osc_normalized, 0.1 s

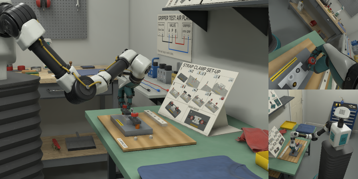R 491 -281 95, 0 0 -100, 30 95 0, 29, tips 16 24 125, 24 68 126, 6 68 126, -10 40 66, -21 39 59. Base. Camera -741 -1287 481, 77 60 -19, 61 -79 0

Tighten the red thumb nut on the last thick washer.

[-0.003, 0.000, 0.001, 0.000, 0.000, 0.000, 0.76, 0.002, -0.026, 0.001, 0.000, -0.014, 0.000, 0.000, -0.014, 0.000, 0.000, 0.000, 0.000, 0.000, 0.000, 0.000, 0.000, 0.000, 0.000]
